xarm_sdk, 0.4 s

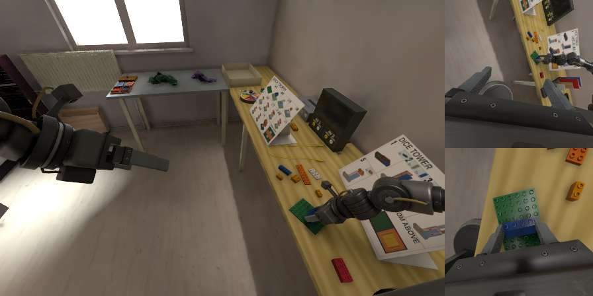R 398 -436 33, 35 16 -92, 43 -91 0, 62. L 382 100 449, 30 -60 -74, -51 -76 41, 110. Base. Camera 132 -14 699, 73 -13 -67, -18 -98 0
right.set_servo_cartesian([398.3, -435.7, 33.2, -179.9, -22.6, 25.1])
right.set_gripper_position(480)
left.set_servo_cartesian([382.0, 99.7, 449.2, 151.2, -32.4, -17.7])
left.set_gripper_position(850)
base.move(0.0, 0.0, 0.0)

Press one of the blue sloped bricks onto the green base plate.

right.set_servo_cartesian([392.9, -438.6, 26.9, -179.5, -32.4, 25.0])
right.set_gripper_position(404)
left.set_servo_cartesian([382.0, 98.6, 449.3, 151.3, -32.4, -17.7])
base.move(0.1, 0.0, 0.0)
